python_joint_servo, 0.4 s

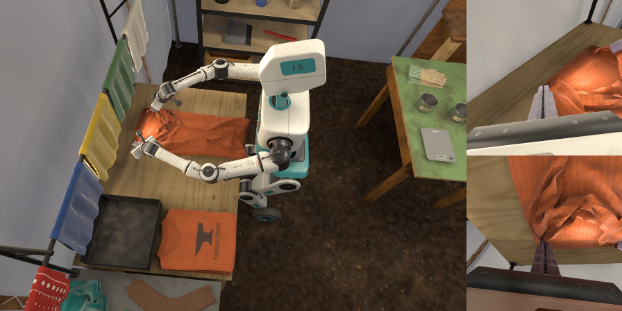R joints 83 6 -79 49 53 -79 61, 713 -113 860, 45 -15 -88, 31 95 0, 2. L joints 76 18 -76 42 -92 43 -20, 771 106 827, 57 -42 -71, -60 -80 0, 3. Torso joints 281. Base. Camera 264 866 2304, -1 -46 -89, -99 -9 6
right.servo_j([1.455, 0.113, -1.372, 0.848, 0.933, -1.385, 1.061])
right.gripper.move(0.002)
left.servo_j([1.323, 0.306, -1.331, 0.732, -1.605, 0.747, -0.348])
left.gripper.move(0.003)
torso.move(0.281)
base.move(0.000, 0.000, 0.000)

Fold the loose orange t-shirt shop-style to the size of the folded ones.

right.servo_j([1.475, 0.154, -1.353, 0.855, 0.942, -1.329, 0.939])
right.gripper.move(0.000)
left.servo_j([1.323, 0.305, -1.331, 0.731, -1.607, 0.746, -0.346])
left.gripper.move(0.000)
